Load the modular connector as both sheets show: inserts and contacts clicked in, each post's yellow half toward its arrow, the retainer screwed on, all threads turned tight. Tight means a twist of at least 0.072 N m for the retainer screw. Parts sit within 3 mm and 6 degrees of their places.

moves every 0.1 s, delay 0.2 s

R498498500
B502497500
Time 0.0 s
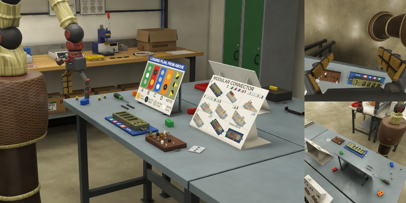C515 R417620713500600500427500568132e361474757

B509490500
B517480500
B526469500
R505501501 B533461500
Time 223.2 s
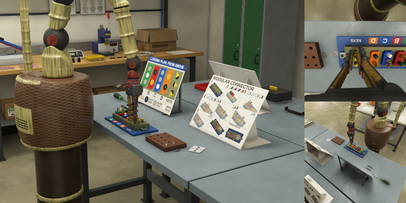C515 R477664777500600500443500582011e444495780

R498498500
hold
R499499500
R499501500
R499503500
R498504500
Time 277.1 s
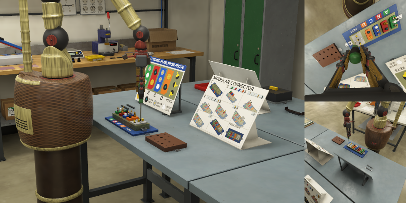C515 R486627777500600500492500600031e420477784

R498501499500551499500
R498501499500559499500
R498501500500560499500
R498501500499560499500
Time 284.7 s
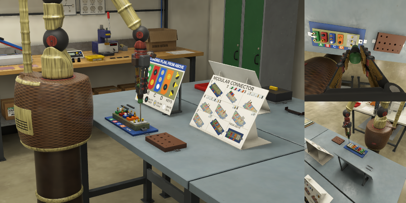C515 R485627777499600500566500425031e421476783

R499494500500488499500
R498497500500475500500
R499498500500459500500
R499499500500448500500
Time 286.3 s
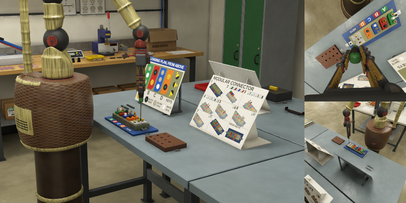C515 R486626777500600500486500599031e420475784

R499498501501440500500
R499499501500440500500
R498499500500440500500
R498498500500440500500
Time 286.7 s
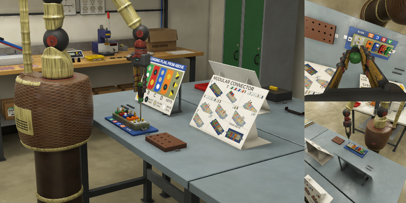C515 R486626777500600500416499554031e420475784

R498498500501440499500
R498498500501442500500
R497498500500452500500
R498498500500465500500
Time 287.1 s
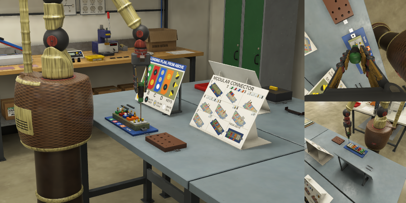C515 R486626777500600500404500472031e420475784

R498500500500481500500
R499503500
R499504500
R498503500500500499500
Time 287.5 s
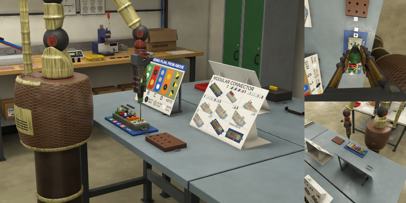C515 R485626777499600500424499434031e420475784

hold
hold
hold
R499502500500512500500
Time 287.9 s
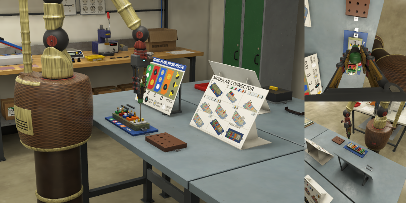C515 R485627777500600500425500434031e421476784

R499502500500526500500
R499502500500542499500
R499502500500553499500
R499502500500559499500
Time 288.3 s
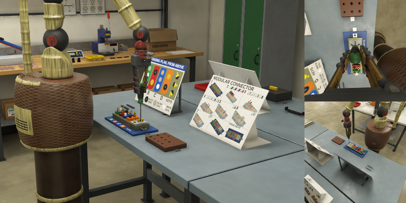C515 R486627777499600500411499454031e422476784

R499502500500561499500
R499502500500561499500
R498502500500561499500
R498502499500561499500
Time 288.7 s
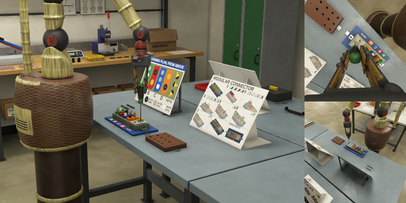C515 R486627777499600500406499534031e422476783

R498502499500561499500
R498502499500561499500
R498502500499561499500
R498502500499561499500
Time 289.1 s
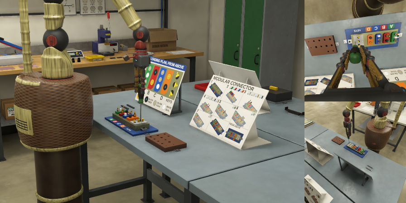C515 R486627777499600500464500593031e422476783

R498502500500561499500
R498502499500561499500
R498502499500561499500
R498502500500561499500
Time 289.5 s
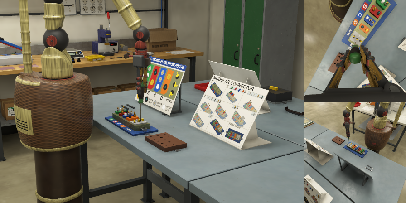C515 R486627777499600500547500588031e422476783

R497502500499561499500
R497502500499561499500
R497502500500561499500
R498502500500561499500
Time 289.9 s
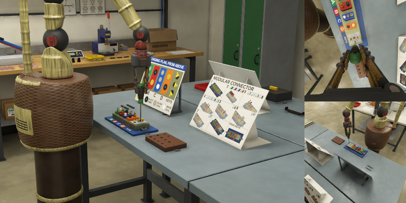C515 R486627777499600500597501522031e422476783

R498502501500559499500
R498502501499549499500
R498502501500536499500
R498500500500520499500
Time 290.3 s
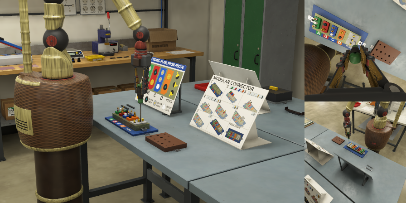C515 R486627777499600500582501443031e422476783

R498498500500508499500
R498496500
R498494500500499499500
R498495500500489499500
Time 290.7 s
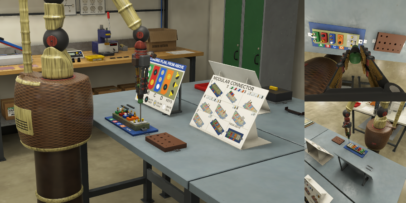C515 R486627777499600500566500425031e422476783

R497497500500475500500
R498498500500459500500
R499498499501447500500
R499498499501442500500
